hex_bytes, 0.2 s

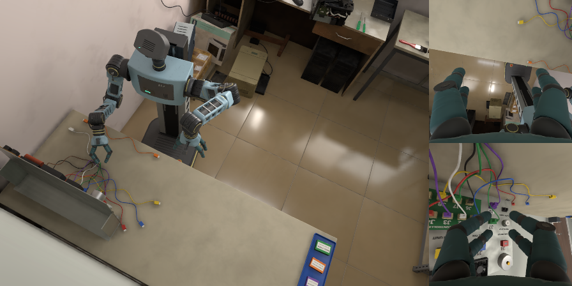R -464 1570 683, 11 58 -81, 99 1 15, 28, tips 18 -22 131, 19 22 131, -19 22 131, -19 -22 131. L -1 1269 627, 0 100 0, -96 0 28, 112, tips 19 66 131, 19 -66 131, -19 -66 131, -19 66 131. Base. Camera 1730, 8 89 46, 100 -8 0

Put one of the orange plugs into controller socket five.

8B6AAC7EE621839680BF7800800800800800800800800800800800800800800800800800800000800800800800800800800800800800800800800800800
